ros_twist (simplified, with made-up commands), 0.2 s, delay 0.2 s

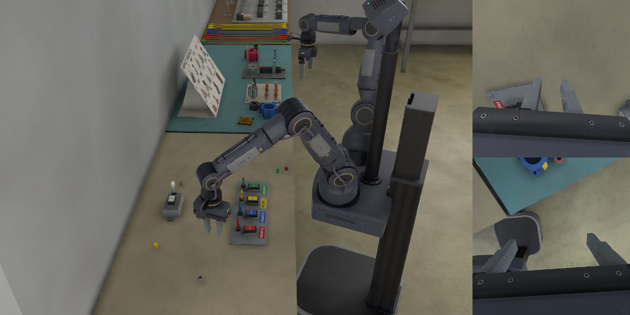R 377 -389 246, 0 0 -100, 0 -100 0, 110. L 365 564 85, 0 -1 -100, 100 4 0, 30. Base. Camera -231 1576 1177, 37 -74 -57, -90 -43 -3

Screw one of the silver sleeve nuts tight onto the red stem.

right_twist: {linear: {x: 0.000, y: 0.002, z: 0.001}, angular: {x: 0.00, y: 0.00, z: 0.00}}
right_gripper: {position: 0.110}
left_twist: {linear: {x: -0.033, y: 0.239, z: -0.037}, angular: {x: -0.02, y: -0.02, z: 0.95}}
left_gripper: {position: 0.030}
cmd_vel: {linear: {x: 0.000, y: 0.000}, angular: {z: 0.00}}
